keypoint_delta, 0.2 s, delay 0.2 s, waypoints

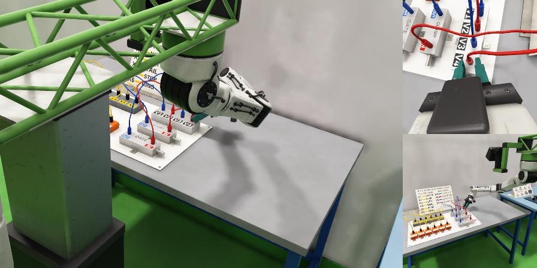R 55 898 1580, -71 69 13, 19 0 98, 26. Base. Camera 1813, 4 53 85, 100 -8 0

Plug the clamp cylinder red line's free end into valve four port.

R520480496502502501502502501 B500500500
